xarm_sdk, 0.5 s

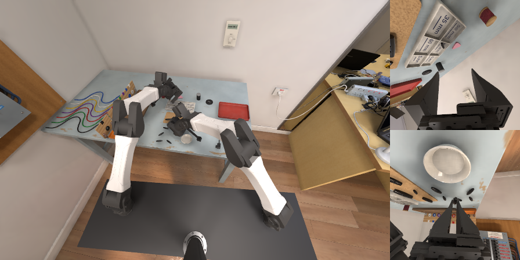R 453 148 57, 24 62 -75, -93 37 1, 9. L 722 209 123, 75 -32 -58, 61 69 40, 75. Camera 26 5 716, 58 4 -82, 7 -100 0
right.set_servo_cartesian([452.7, 147.9, 57.0, 179.1, 41.5, -112.5])
right.set_gripper_position(106)
left.set_servo_cartesian([722.4, 209.2, 123.0, 145.2, 44.9, 112.4])
left.set_gripper_position(848)

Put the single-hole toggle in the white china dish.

right.set_servo_cartesian([435.2, 79.3, 61.9, 179.9, 43.5, -123.1])
right.set_gripper_position(52)
left.set_servo_cartesian([722.4, 209.1, 122.9, 145.2, 44.9, 112.4])
